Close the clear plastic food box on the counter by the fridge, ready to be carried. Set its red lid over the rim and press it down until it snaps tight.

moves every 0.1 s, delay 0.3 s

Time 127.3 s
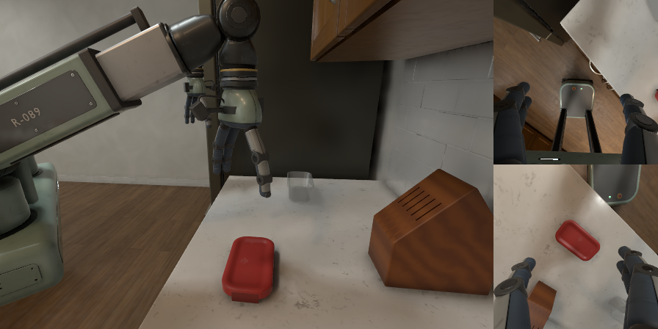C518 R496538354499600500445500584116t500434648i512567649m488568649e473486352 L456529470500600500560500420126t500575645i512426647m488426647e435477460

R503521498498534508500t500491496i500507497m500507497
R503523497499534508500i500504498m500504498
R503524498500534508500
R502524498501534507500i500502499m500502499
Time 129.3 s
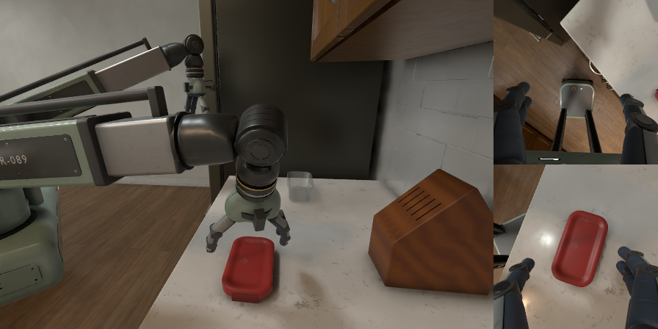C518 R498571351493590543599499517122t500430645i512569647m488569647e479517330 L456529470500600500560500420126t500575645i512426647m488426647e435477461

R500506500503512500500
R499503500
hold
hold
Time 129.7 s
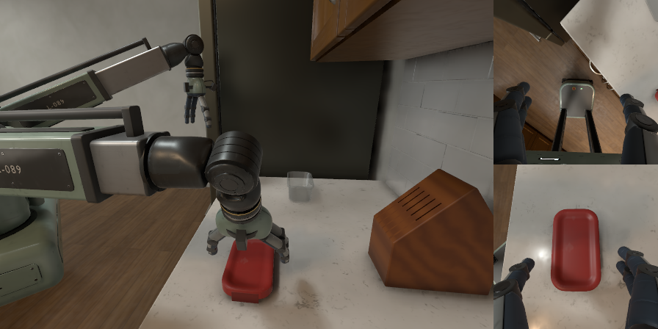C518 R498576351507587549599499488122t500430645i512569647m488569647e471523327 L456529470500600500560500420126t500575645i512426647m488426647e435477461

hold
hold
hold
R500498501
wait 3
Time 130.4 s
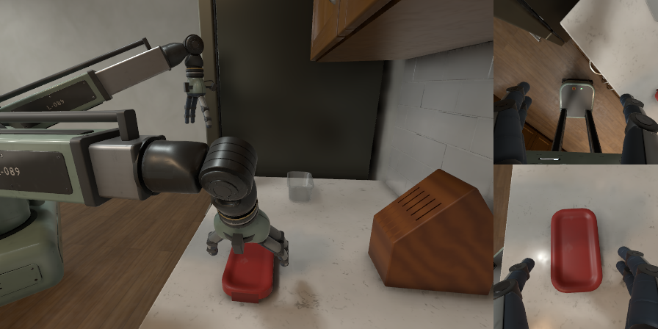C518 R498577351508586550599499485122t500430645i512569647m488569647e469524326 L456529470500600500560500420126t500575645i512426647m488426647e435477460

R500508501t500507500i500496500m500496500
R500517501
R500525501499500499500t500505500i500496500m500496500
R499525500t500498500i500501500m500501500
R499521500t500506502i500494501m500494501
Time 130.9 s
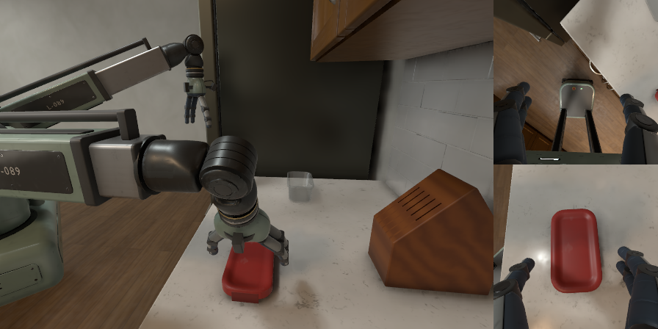C518 R498577351508586550599499485119t500431645i512568647m488568647e469524326 L456529470500600500560500420126t500575645i512426647m488426647e435477460

R499516500t500501500i500498500m500498500
Rt500509502i500492501m500492501
Rt500498499i500502499m500502499
Rt500507501i500494501m500495501
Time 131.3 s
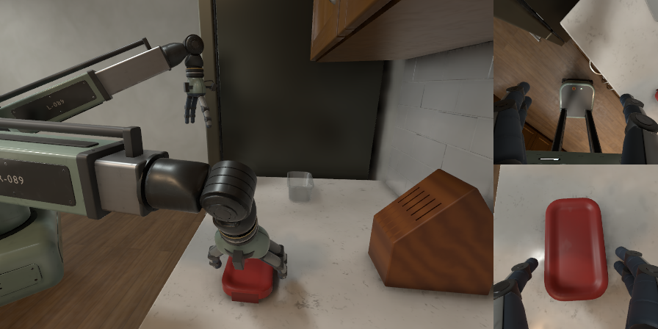C518 R498585351509587549599498486112t500436646i512565647m488565647e468531327 L456529470500600500560500420126t500575645i512426647m488426647e435477460

Rt500496499i500503499m500503499
Rt500496499i500502499m500502499
Rt500502499i500498499m500497499
Rt500511499i500490499m500490499
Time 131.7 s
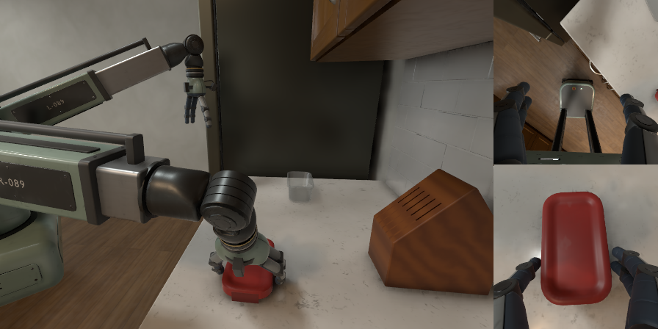C518 R498588351509587549599498485103t500440647i512560647m488561647e468533327 L456529470500600500560500420126t500575645i512426647m488426647e435477460

Rt500512500i500489500m500489500
Rt500499500i500500501m500500501
Rt500505501i500497501m500497501
Rt500513501i500491501m500491501
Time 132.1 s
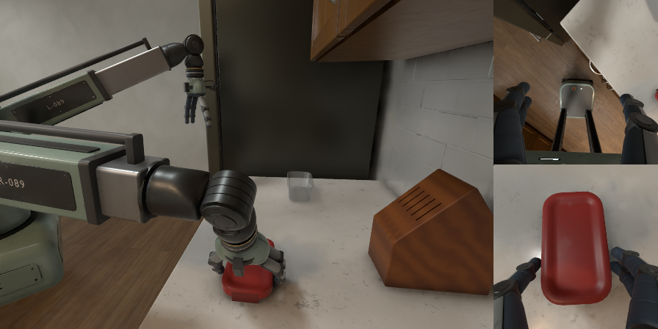C518 R498588351509587549599498485097t500443646i512557647m488557647e468533327 L456529470500600500560500420126t500575645i512426647m488426647e435477460

Rt500517501i500488501m500488501
Rt500516500i500488501m500488501
Rt500517499i500486500m500486500
hold
R500498501
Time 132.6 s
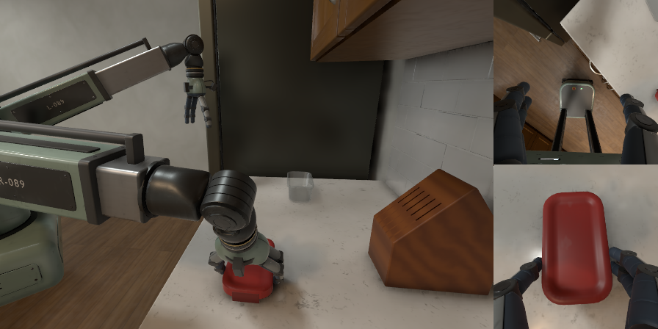C518 R498588351509587549599498485092t500446646i512555647m488555647e468532327 L456529470500600500560500420126t500575645i512426647m488426647e435477460

R502489506
R506478513
R513468529500501500500
R520465545
R526467559
R529473565
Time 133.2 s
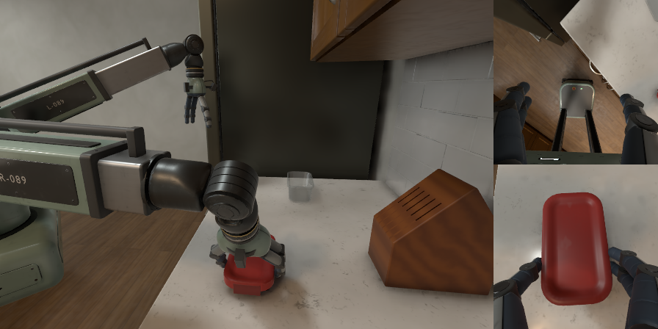C518 R500584353509587549599498485092t500445646i512554647m488554647e469530328 L456529470500600500560500420126t500575645i512426647m488426647e435477460

R530478568
R530482568
R530485569
R531488569501501500500
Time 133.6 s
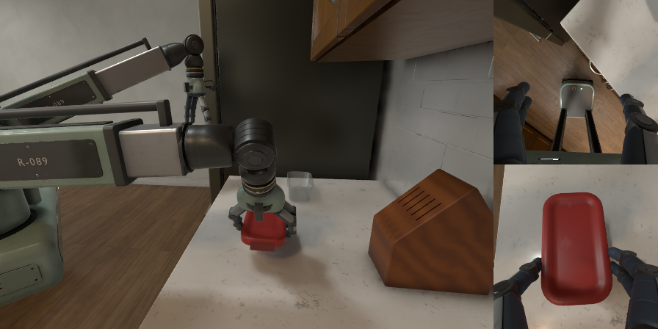C518 R510573375509587548599498485092t500445646i512554647m488554647e479520346 L456529470500600500560500420126t500575645i512426647m488426647e435477460

R531490570
R531491570
R531493570
R531495570
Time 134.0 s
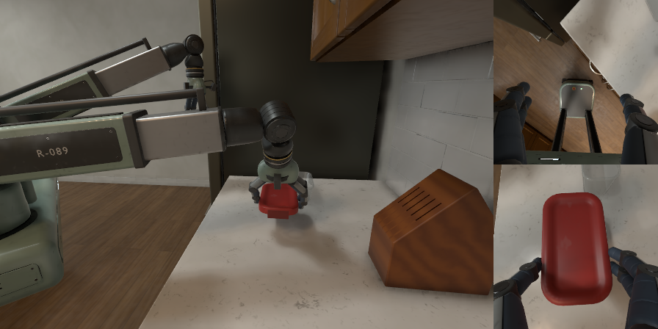C518 R521568398509587548599499484092t500445646i512554647m488554647e491517365 L456529470500600500560500420126t500575645i512426647m488426647e435477460

R531498570
R530500568500501499500
R528502564
R525504557
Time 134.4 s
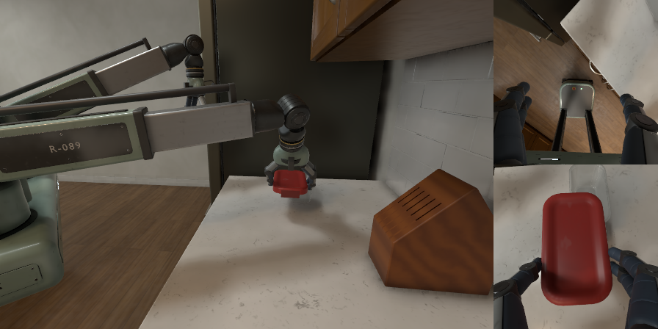C518 R531567419509587548599499484092t500445646i512554647m488554647e500515380 L456529470500600500560500420126t500575645i512426647m488426647e435477460

R520505545
R514505533
R508504518
R503502508
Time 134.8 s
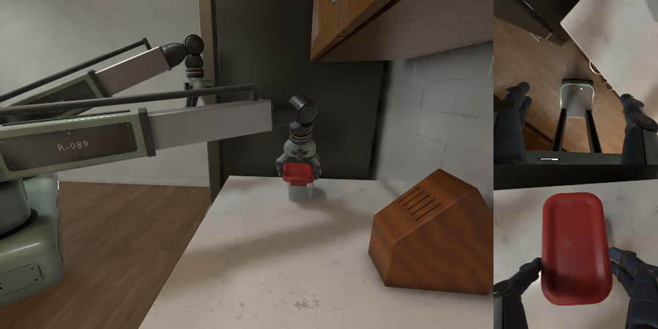C518 R541568440510587548599498483092t500445646i512554647m488554647e511516399 L456529470500600500560500420126t500575645i512426647m488426647e435477460

hold
hold
R499498500
hold
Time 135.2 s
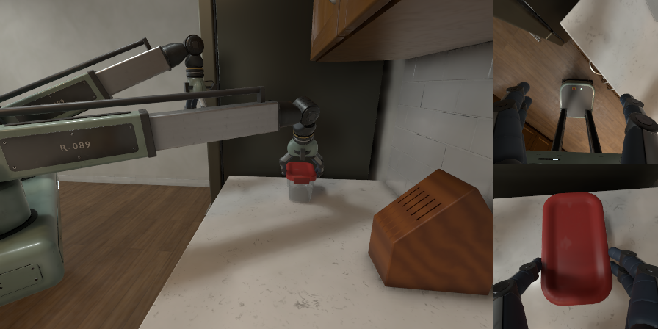C518 R544570447510587548599498483092t500445646i512554647m488554647e515517407 L456529470500600500560500420126t500575645i512426647m488426647e435477460

hold
hold
R499498499
hold
hold
R500499500
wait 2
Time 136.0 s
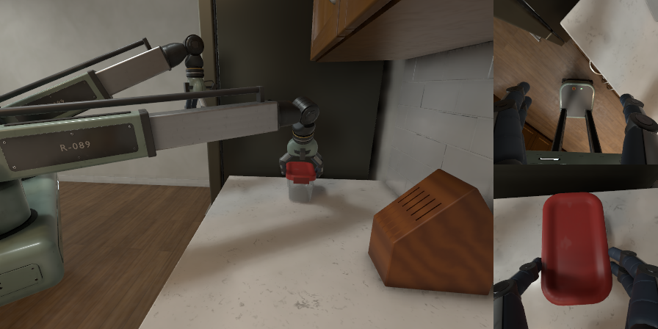C518 R544569446510587548599498483092t500445646i512554647m488554647e515517407 L456529470500600500560500420126t500575645i512426647m488426647e435477460

R499500500501500499500
R498502499503500498500
R497505498504500497500
R497506498504501496500
R497506499504501495500
R497505499504500495500
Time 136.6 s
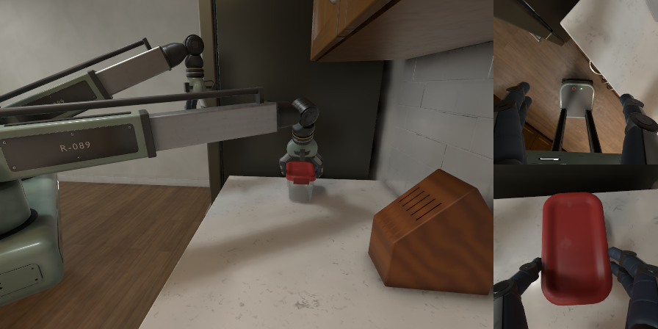C518 R544570446511586550598497483092t500445646i512554647m488554647e514518406 L456529470500600500560500420126t500575645i512426647m488426647e435477460

R498506499
R499506499502500498500
R500506500
R500505500
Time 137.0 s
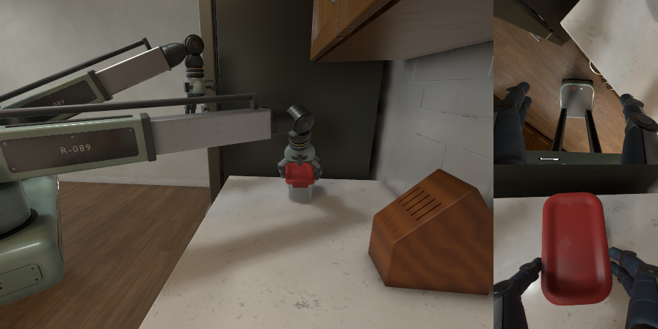C518 R543572446516583554598492482092t500445646i512554647m488554647e510522403 L456529470500600500560500420126t500575645i512426647m488426647e435477460

R501503501
R503501502
R505500504
R504500504499500502500
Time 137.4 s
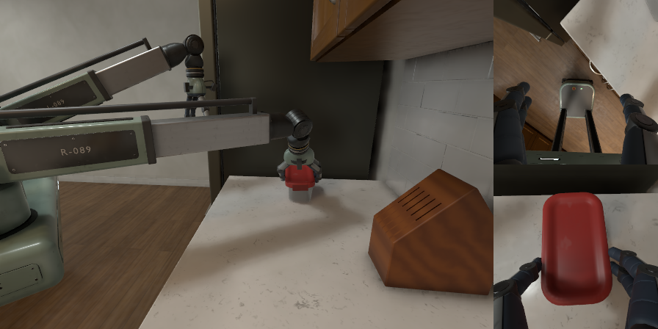C518 R543574446517582555598492482092t500445646i512554647m488554647e509524403 L456529470500600500560500420126t500575645i512426647m488426647e435477460

R502501503497500503500
R501502501496500504500
R501503501496500505500
R500504500497500504500
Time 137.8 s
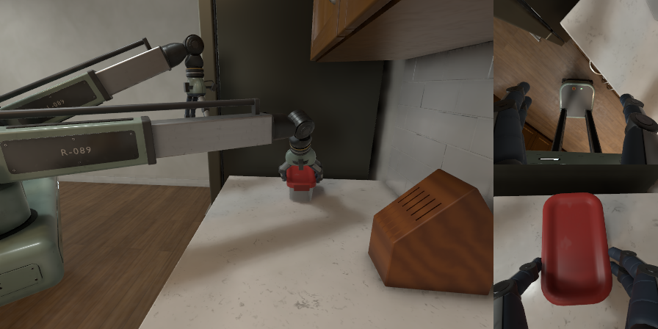C518 R544575447516583554598493482092t500445645i512554647m488554647e511525403 L456529470500600500560500420126t500575645i512426647m488426647e435477460

R500504500498500503500
R499503500
hold
hold
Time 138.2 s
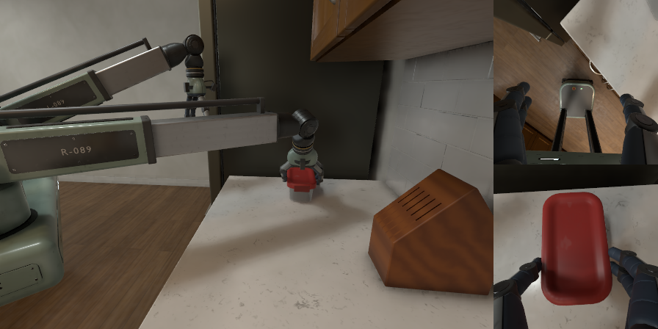C518 R545576447512585551598497482092t500445645i512554647m488554647e514524406 L456529470500600500560500420126t500575645i512426647m488426647e435477460

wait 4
R500500501
hold
hold
R499500500
hold
Rt500515501i500490501m500490501
Rt500505500i500496500m500496500
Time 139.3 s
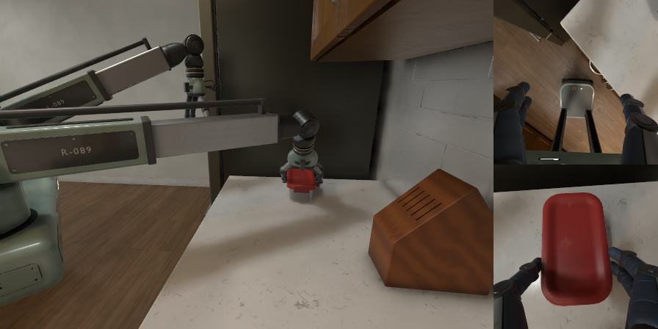C518 R545577447511586550598498482092t500445645i512555647m488554647e515525406 L456529470500600500560500420126t500575645i512426647m488426647e435477460

Rt500499500i500501500m500501500
Rt500497500i500503500m500503500
Rt500495500i500504500m500504500
Ri500504500m500504500
Rt500497500i500502500m500502500
Rm500501500
R500498500
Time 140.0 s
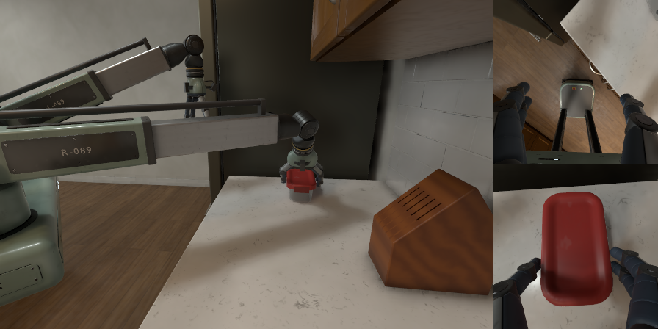C518 R545578447511586550598498482100t500441645i512558647m488558647e515525406 L456529470500600500560500420126t500575645i512426647m488426647e435477460

R500492500
R500486500
R499482500
R499483500
R499488500
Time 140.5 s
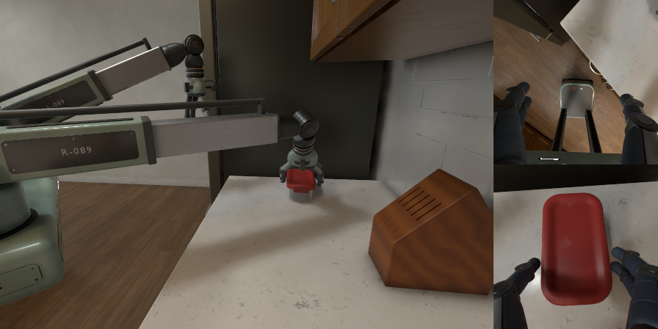C518 R545577447511586550598497482103t500439645i512560647m488560647e515525406 L456529470500600500560500420126t500575645i512426647m488426647e435477460

hold
hold
hold
R500499503t500506500i500496500m500495500
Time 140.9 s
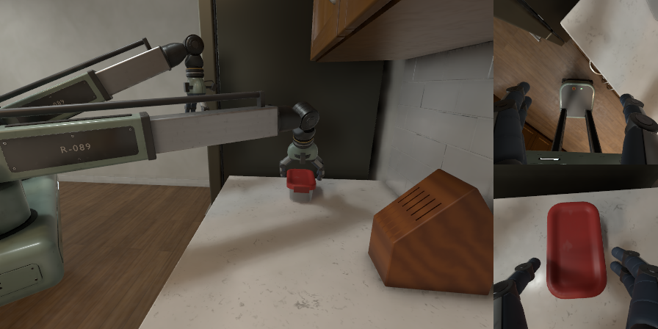C518 R544572447511586550598497482104t500439645i512560647m488560647e515520406 L456529470500600500560500420126t500575645i512426647m488426647e435477460

R500499505500501499500t500513500i500488500m500488500
R500499508500501498500i500488500m500488500
R500499510499501497500t500508500i500488500m500488500
R500500511499501497500t500504500i500488500m500488500
R500500511499502497500t500504500i500488500m500488500
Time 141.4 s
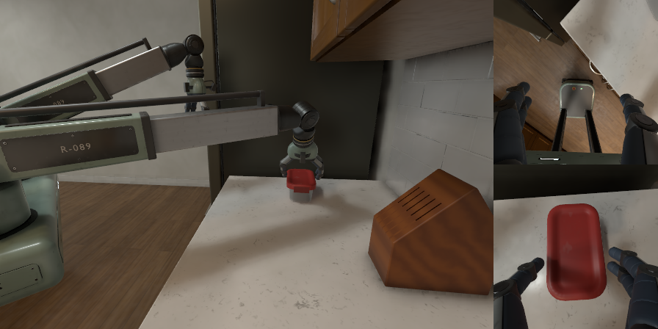C518 R545572448512586550598497482088t500447645i512553647m488552647e515520407 L456529470500600500560500420126t500575645i512426647m488426647e435477460

R500500510t500505500i500488500m500488500
R500499510500502498500t500508500i500494500m500495500
R500499508500501498500t500509500i500495500m500495500
R500500507500501498500t500512500i500496500m500496500
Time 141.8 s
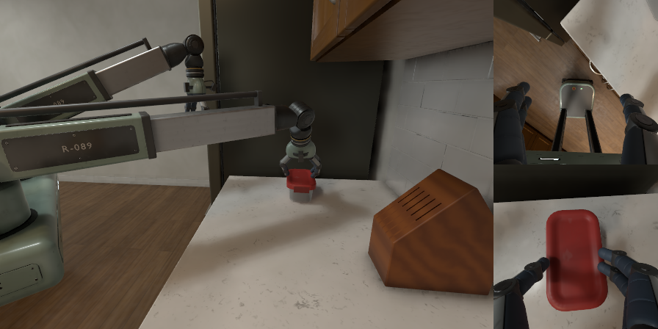C518 R545572452516586549598494480068t500453645i512539647m488538647e513520410 L456529470500600500560500420126t500575645i512426647m488426647e435477460

R500500504t500502500
Rt500506499i500491499m500491499
R500500501t500503500i500498500m500498500
R499501500t500510499i500494499m500495499
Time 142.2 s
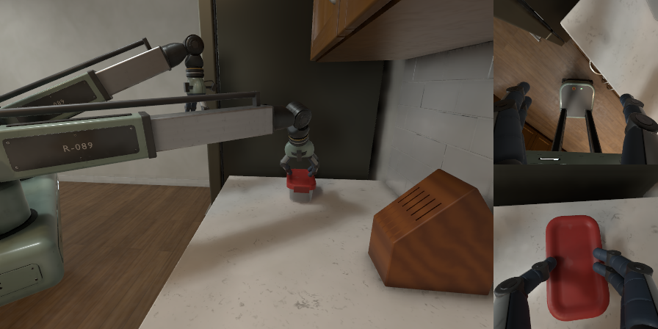C518 R545572455518586549597491479049t500465646i512532647m488532647e512520413 L456529470500600500560500420126t500575645i512426647m488426647e435477460

R499503500t500502500i500503500m500503500
R499504500
R500506500
R500507500
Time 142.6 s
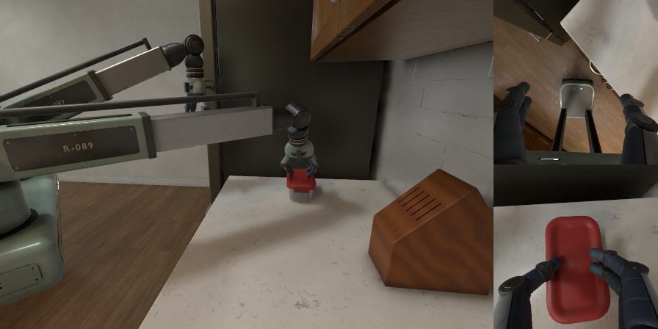C518 R545572455518585549597491479039t500471645i512527646m488527646e512521414 L456529470500600500560500420126t500575645i512426647m488426647e435477460

R500510500t500497501
R500514500m500502501
R500516500t500496501
R500518500 L501500501
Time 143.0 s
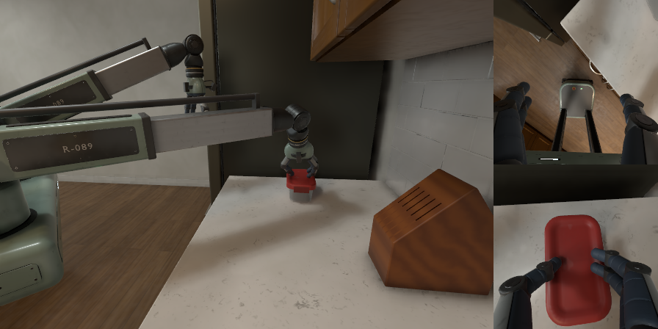C518 R545573455519585549597491479042t500471645i512530646m488529646e512522414 L456529470500600500560500420126t500575645i512426647m488426647e435477460

R500518500t500495502m500502502
Rt500494502m500502502
hold
Rt500493502
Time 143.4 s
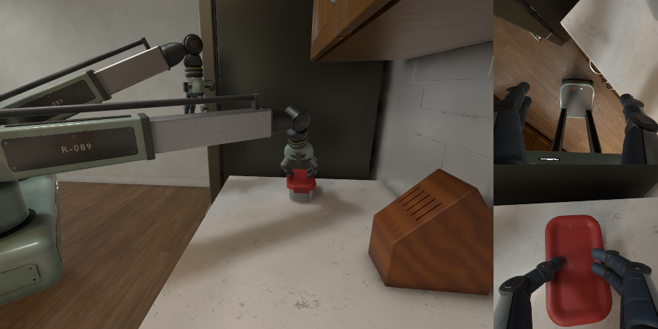C518 R545574455519585550597491479041t500471645i512530646m488530646e512523413 L455529470500600500560500420126t500575645i512426647m488426647e435477461

Rt500492502
R501516500t500491502m500502502
R501509500m500502503
R500500500t500490502
R500489501t500490502m500503503
R499479501t500491502m500505502
R499478501
Rt500502500m500500499
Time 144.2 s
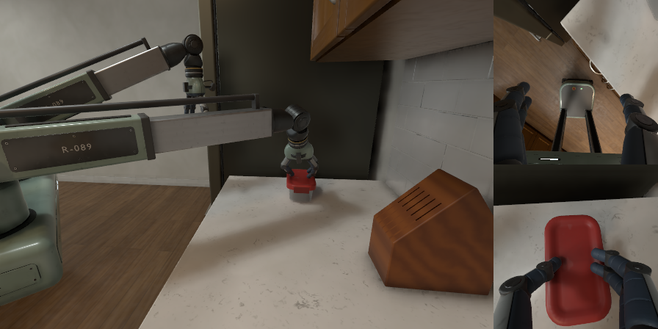C518 R545573455519585549597491479042t500470645i512530646m488528646e512522413 L456529470500600500560500420126t500575645i512426647m488426647e435478461

Rt500506498m500498498
hold
R500499500t500504499
R499497500t500495500i500507500m500507500
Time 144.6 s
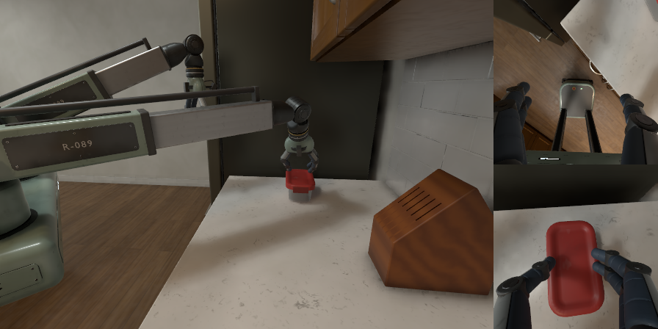C518 R545568455518586549597491479052t500462647i512530646m488533648e512517414 L456529470500600500560500420126t500575645i512426647m488426647e435477461

R498488499t500482500i500519500m500519500
R495476497t500471500i500530500m500530500
R486464491t500465500i500536500m500536500
R476458484t500474499i500524500m500524500
